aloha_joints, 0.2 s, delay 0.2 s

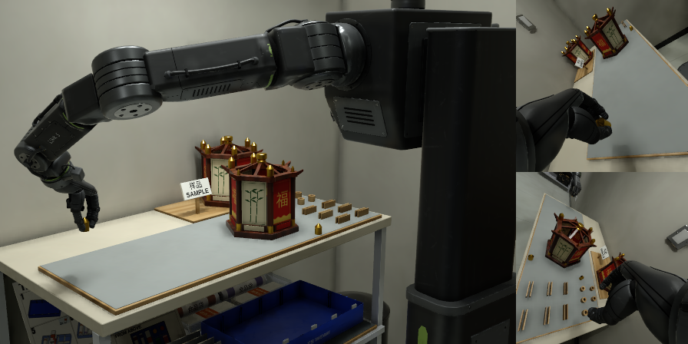R joints 98 66 -104 86 121 -57 -49, 545 -317 285, -1 0 -100, 51 86 0, 22, tips 12 16 104, 12 63 106, 5 36 62, -8 34 55, -18 33 50. L joints 69 77 -96 69 137 -55 -88, 458 482 135, 0 0 -100, -54 84 0, 11, tips 13 -31 104, 18 -55 106, 3 -56 106, -8 -34 56, -18 -33 50. Torso joints 818. Base. Camera -704 883 507, 79 -57 -22, -58 -81 0
[1.205, 1.344, -1.678, 1.212, 2.398, -0.959, -1.542, 0.14, 0.013, -0.031, 0.104, 0.018, -0.055, 0.106, 0.003, -0.056, 0.106, -0.008, -0.034, 0.056, -0.018, -0.033, 0.050, 1.716, 1.146, -1.819, 1.503, 2.113, -0.989, -0.855, 0.27, 0.012, 0.016, 0.104, 0.012, 0.063, 0.106, 0.005, 0.036, 0.062, -0.008, 0.034, 0.055, -0.018, 0.033, 0.050, 0.818, 0.000, 0.000, 0.000]

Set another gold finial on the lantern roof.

[1.364, 1.440, -1.645, 1.661, 2.036, -0.820, -0.912, 0.00, 0.012, -0.035, 0.103, 0.018, -0.056, 0.106, 0.003, -0.053, 0.105, -0.008, -0.034, 0.056, -0.017, -0.033, 0.050, 1.715, 1.144, -1.819, 1.501, 2.114, -0.989, -0.857, 0.26, 0.012, 0.015, 0.104, 0.012, 0.063, 0.105, 0.005, 0.036, 0.062, -0.008, 0.034, 0.055, -0.018, 0.033, 0.050, 0.818, 0.000, 0.000, 0.000]
